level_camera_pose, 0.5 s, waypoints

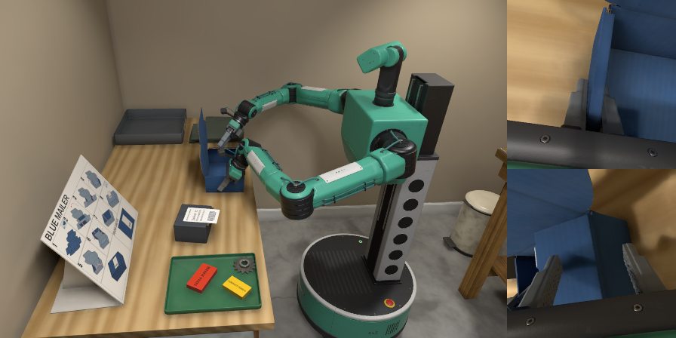R -130 790 1502, -56 64 -52, -2 62 78, 67. L -113 854 1263, -55 83 -3, -5 0 100, 10. Base. Camera 880, 1 52 86, 100 -2 0
R468697625444564448498562578067 L472713566445583497495500600010 B500500500

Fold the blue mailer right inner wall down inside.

R467702621443580481498521598055 L471716565442581497495500600009
